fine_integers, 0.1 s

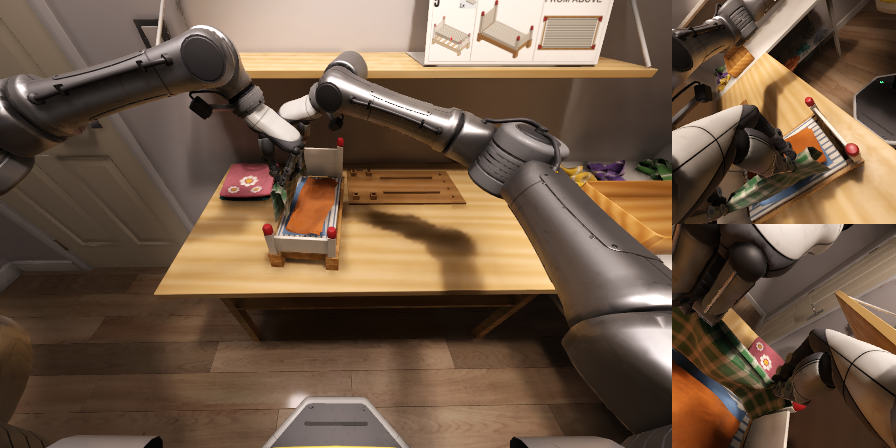R 728 118 989, 35 14 -93, 6 98 17, 0, tips 17 40 136, 26 55 136, 7 55 137, -11 51 132. L 570 125 990, 6 16 -98, 6 98 17, 0, tips 17 -41 136, 26 -54 135, 7 -54 136, -11 -51 131. Base. Head 0 45. Camera 138 1 1279, 70 0 -71, 0 -100 0
72761,11806,98869,1238,27825,2223,0,1666,3995,13562,2555,5452,13582,677,5520,13712,-1111,5147,13156,57008,12476,98999,984,30714,2574,0,1675,-4080,13609,2584,-5357,13546,724,-5378,13625,-1144,-5131,13149,0,0,0,14,7856

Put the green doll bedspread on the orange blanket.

72805,11931,98299,1431,27761,3304,0,1867,5957,12869,2308,4540,13244,596,4669,13280,-1112,5141,13157,56917,12490,98581,1020,30549,3762,0,1946,-6204,12865,2260,-4344,13120,627,-4691,13268,-1144,-5192,13142,1,-17,0,18,7856
